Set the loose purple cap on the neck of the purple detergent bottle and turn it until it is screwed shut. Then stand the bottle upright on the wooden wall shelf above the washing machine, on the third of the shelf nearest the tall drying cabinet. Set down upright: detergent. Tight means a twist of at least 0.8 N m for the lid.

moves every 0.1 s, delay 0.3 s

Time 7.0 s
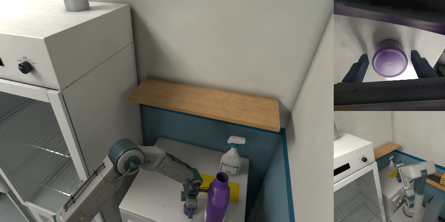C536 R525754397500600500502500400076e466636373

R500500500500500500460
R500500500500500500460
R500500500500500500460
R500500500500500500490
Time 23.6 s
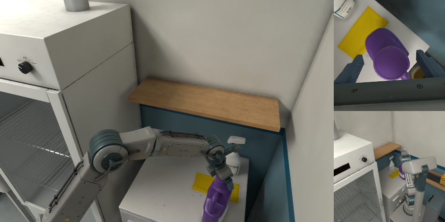C536 R557690394539591515539499408094e457609355

R505497501509502472500
R505498501509503472495e500505513
R506500501508506472500e505513523
R508501499507510473496e508522534
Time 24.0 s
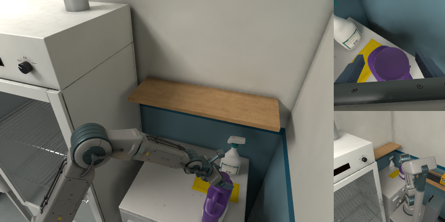C536 R558689395571566525534500406091e449603354

R510502500505512473500e511530539
R512502500505511475491e515534537
R516502499504508481500
R518501501503504487500
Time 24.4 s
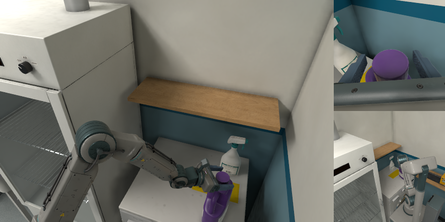C536 R561689395592531524525500403082e450608363

R513500501501501492500
R505500500500500497460
R500499500500500500460
R499499501500500500490
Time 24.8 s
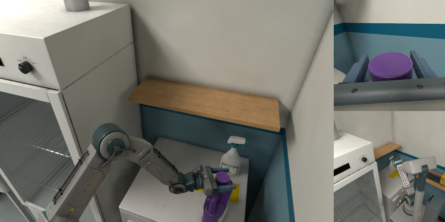C536 R567690395599503513513500401073e456621375

R499499501500500500490
R499500501500500500490
R500500501
hold
hold
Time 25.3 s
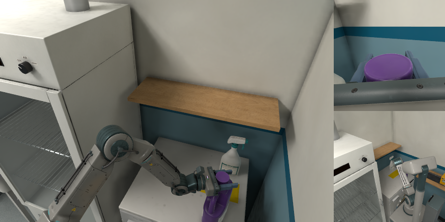C536 R568690395599500513513500401056e457623376

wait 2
R500493501
R499486502
R497482507500498500500
R492481513500496500500
R486485524500492501500
R482491535500489502500
R477494544501486502500
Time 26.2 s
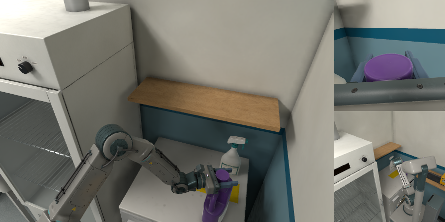C536 R568688397599499514514499401056e456621375

R474496548501485502500
R472496551500484501500
R472496552500483501500
R472496551500483501500
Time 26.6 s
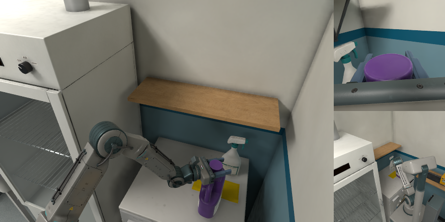C536 R561685410596500529529500404056e452618375

R472496550500483501500
R471496551500483501500
R470496551500483501500
R470497551500483501500
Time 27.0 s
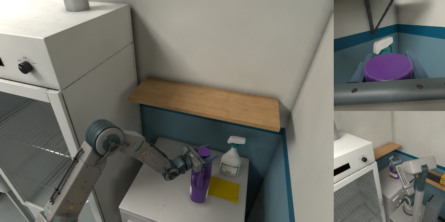C536 R550685432586500550550500414056e450618377

R471497550499483501500
R471496549499483501500
R470496549499483501500
R469497549499483501500
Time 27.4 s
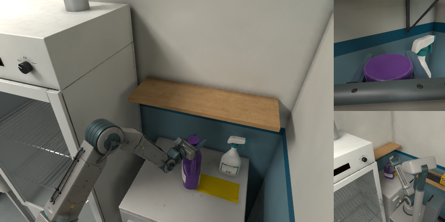C536 R538685453572499570570501428056e449619379

R470496549500484501500
R470495549500484501500
R471496548499483500500
R476497547499485500500
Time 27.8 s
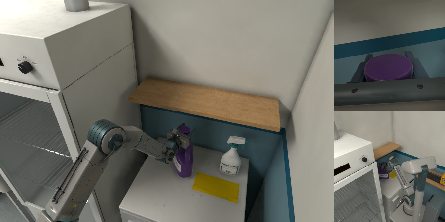C536 R525685475553500585585500447056e450623383

R483498544499488500500
R492499538499492500500
R499500531499496501500
R504500522
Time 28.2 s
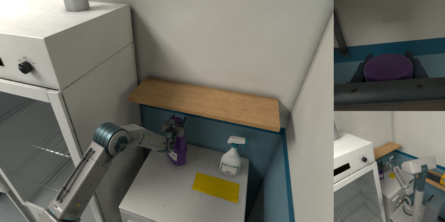C536 R514685495532499595595501468056e452630387

R505498514
R503496506
R500496501499500500500
R499495498
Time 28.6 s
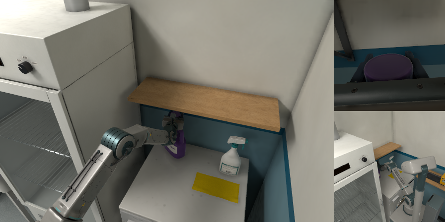C536 R512687510524500597597501476056e454641393

hold
hold
R499496498498500500500
R499496499
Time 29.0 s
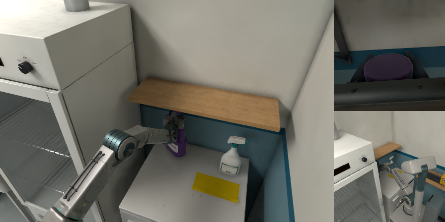C536 R513687512524499597597500476056e455643394

R500495500
R500495501
R500495502
R500496503
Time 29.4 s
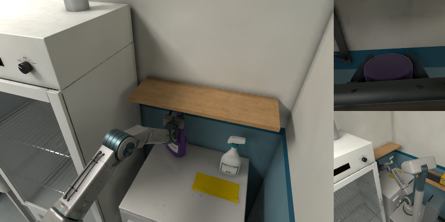C536 R513688512524500597597500476056e455643394

R501496503
R501496503
R501496503
R501496503
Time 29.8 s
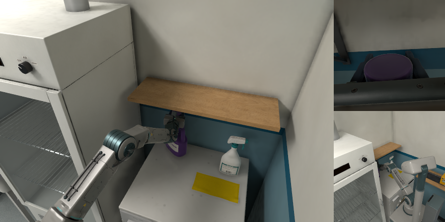C536 R514687513524500597597500476056e455644394

R501495504
R501496504
R499496498
R499495497
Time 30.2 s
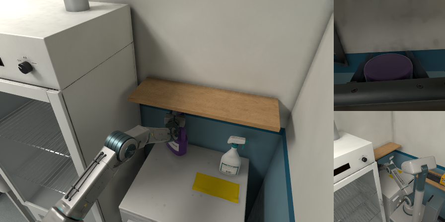C536 R514687515524500597597500476056e456646395

hold
hold
hold
hold
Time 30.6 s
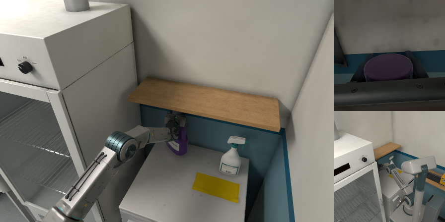C536 R515687516524500597597500476056e456647395

hold
R498500498
R498507497
R498513497
R499513498
R500517498
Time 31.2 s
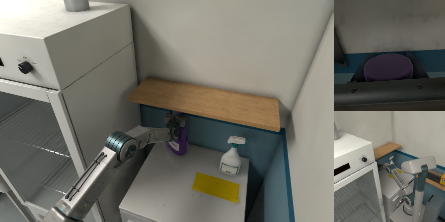C536 R515688516524500597597500476056e456647395

R500522498
R501524498499502501500
R502525498499504501500
R503525498499505501500
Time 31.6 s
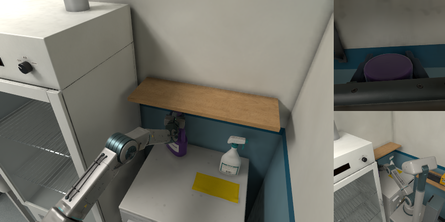C536 R514690516524500597597500476056e456649396

R503525498499506501500
R504524499499507501500
R504523499498507501500
R504523500498506501500
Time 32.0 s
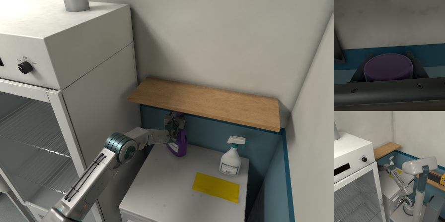C536 R515690515527500596596500473056e456649396

R503523500499505501500
R503523500499505501500
R503522500
R503522500498504501500
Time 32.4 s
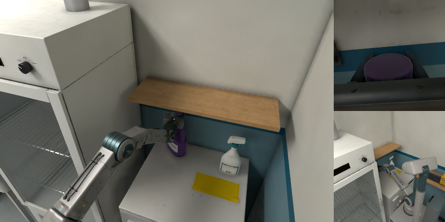C536 R515690515533500594594500467056e454648397

R503522501498504501500
hold
R503522501498504501500
R504523501498505501500
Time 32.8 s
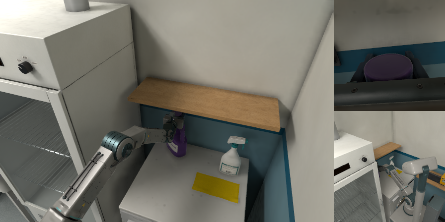C536 R516690515536500593593500464056e453648398

hold
R504523501498505501500
hold
R504523501498504501500
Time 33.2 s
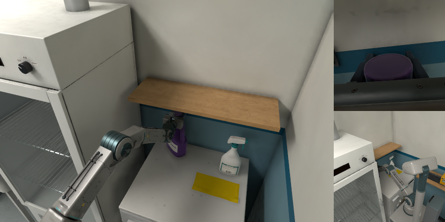C536 R516690515538500592592500462056e452648398

R504523502498504501500
R504523502498505501500
hold
R504523502498505500500
